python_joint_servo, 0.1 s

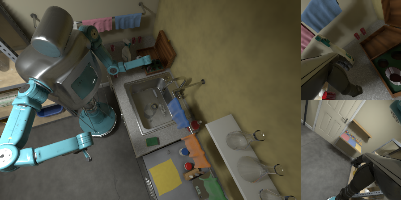R joints 115 67 -121 117 -78 115 12, 291 -402 332, 0 0 -100, -82 -58 0, 96, tips 15 -12 123, 21 106 124, 4 106 125. L joints 25 -2 36 88 -55 -115 96, 312 477 129, 1 0 -100, 85 -53 1, 63, tips 15 -8 125, 21 -86 125, 4 -86 125. Torso joints 545. Base. Camera 588 -346 1278, -3 42 -91, 91 39 15
right.servo_j([2.004, 1.173, -2.103, 2.039, -1.361, 2.004, 0.215])
right.gripper.move(0.096)
right.move_thumb(0.015, -0.012, 0.123)
right.move_index(0.021, 0.106, 0.124)
right.move_middle(0.004, 0.106, 0.125)
left.servo_j([0.439, -0.035, 0.634, 1.543, -0.954, -2.010, 1.672])
left.gripper.move(0.063)
left.move_thumb(0.015, -0.008, 0.125)
left.move_index(0.021, -0.086, 0.125)
left.move_middle(0.004, -0.086, 0.125)
torso.move(0.545)
base.move(0.000, 0.000, 0.000)

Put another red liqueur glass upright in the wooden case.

right.servo_j([2.003, 1.173, -2.104, 2.039, -1.362, 2.002, 0.215])
left.servo_j([0.494, -0.091, 0.742, 1.534, -1.047, -2.011, 1.737])
left.gripper.move(0.064)
left.move_middle(0.004, -0.087, 0.125)
